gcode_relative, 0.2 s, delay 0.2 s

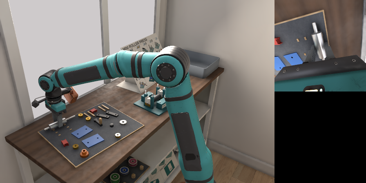R 763 30 29, -1 0 -100, 93 -36 -1, 30. Camera 32 795 740, 34 -81 -47, -92 -39 2

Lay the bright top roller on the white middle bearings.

G91 G1 X-4.9 Y-5.4 Z21.7 A0.0 B0.0 C0.0 S0.0
